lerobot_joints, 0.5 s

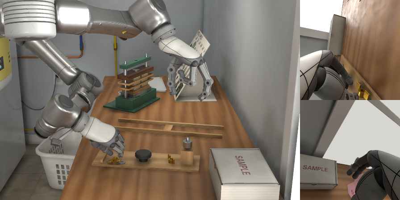R joints 91 69 -86 111 63 -81 97, 703 -298 301, 0 0 -100, 86 -51 0, 66, tips 12 10 134, 26 92 136, 7 92 135, -11 44 71. L joints 51 -1 -86 97 -2 -114 55, 493 -122 46, 31 55 -77, -89 45 -4, 9, tips 16 -33 134, 16 -68 135, 7 -47 81, -11 -44 72. Torso joints 731. Base. Camera 602 -1417 639, 0 95 -31, 100 0 0
{"right_j1.pos": 90.6, "right_j2.pos": 68.6, "right_j3.pos": -86.5, "right_j4.pos": 111.2, "right_j5.pos": 62.7, "right_j6.pos": -80.9, "right_j7.pos": 96.8, "right_grip.pos": 64, "right_thumb_x.pos": 11.9, "right_thumb_y.pos": 9.7, "right_thumb_z.pos": 134.0, "right_index_x.pos": 25.6, "right_index_y.pos": 91.8, "right_index_z.pos": 135.7, "right_middle_x.pos": 6.9, "right_middle_y.pos": 92.2, "right_middle_z.pos": 135.1, "right_ring_x.pos": -10.8, "right_ring_y.pos": 43.6, "right_ring_z.pos": 71.4, "left_j1.pos": 51.5, "left_j2.pos": -0.5, "left_j3.pos": -86.4, "left_j4.pos": 96.7, "left_j5.pos": -1.6, "left_j6.pos": -113.7, "left_j7.pos": 55.4, "left_grip.pos": 8, "left_thumb_x.pos": 15.6, "left_thumb_y.pos": -32.6, "left_thumb_z.pos": 134.0, "left_index_x.pos": 16.4, "left_index_y.pos": -68.0, "left_index_z.pos": 135.1, "left_middle_x.pos": 6.9, "left_middle_y.pos": -47.1, "left_middle_z.pos": 80.5, "left_ring_x.pos": -10.7, "left_ring_y.pos": -43.7, "left_ring_z.pos": 71.6, "t1.pos": 731.5, "forward.pos": 0.0, "left.pos": 0.0, "turn_left.pos": 0.0}

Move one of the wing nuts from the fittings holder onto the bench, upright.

{"right_j1.pos": 90.7, "right_j2.pos": 68.6, "right_j3.pos": -86.4, "right_j4.pos": 111.2, "right_j5.pos": 62.8, "right_j6.pos": -80.9, "right_j7.pos": 96.7, "right_grip.pos": 64, "right_thumb_x.pos": 11.8, "right_thumb_y.pos": 10.0, "right_thumb_z.pos": 133.9, "right_index_x.pos": 25.6, "right_index_y.pos": 91.8, "right_index_z.pos": 135.7, "right_middle_x.pos": 6.9, "right_middle_y.pos": 92.3, "right_middle_z.pos": 135.1, "right_ring_x.pos": -10.8, "right_ring_y.pos": 43.9, "right_ring_z.pos": 71.0, "left_j1.pos": 53.2, "left_j2.pos": 17.6, "left_j3.pos": -85.1, "left_j4.pos": 116.2, "left_j5.pos": 6.9, "left_j6.pos": -84.4, "left_j7.pos": 42.2, "left_grip.pos": 10, "left_thumb_x.pos": 15.0, "left_thumb_y.pos": -31.9, "left_thumb_z.pos": 133.9, "left_index_x.pos": 15.8, "left_index_y.pos": -69.1, "left_index_z.pos": 135.2, "left_middle_x.pos": 6.8, "left_middle_y.pos": -47.3, "left_middle_z.pos": 80.9, "left_ring_x.pos": -10.7, "left_ring_y.pos": -43.8, "left_ring_z.pos": 71.9, "t1.pos": 730.4, "forward.pos": 0.0, "left.pos": -0.1, "turn_left.pos": 0.0}
